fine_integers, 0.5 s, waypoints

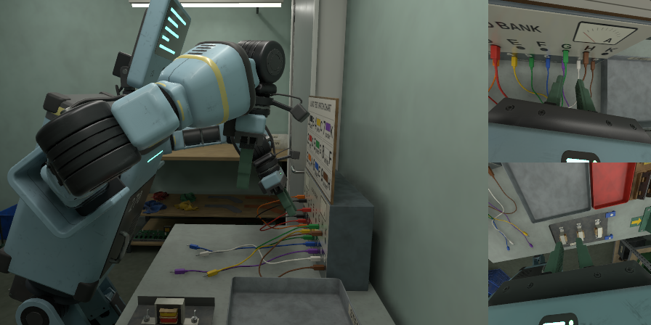R 396 -344 349, -12 1 -99, -1 -100 0, 25. L 531 4 176, 50 -12 -86, -20 -98 2, 25. Base. Camera 399 -988 508, 0 98 -19, 100 0 0
39570,-34427,34889,-31305,177,1851,2475,53139,438,17583,29472,-2954,8077,2462,0,0,0

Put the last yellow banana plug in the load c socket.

39567,-34366,34958,-31316,179,1837,2475,42999,-1264,18124,22832,-15618,6196,2462,4,-1,0
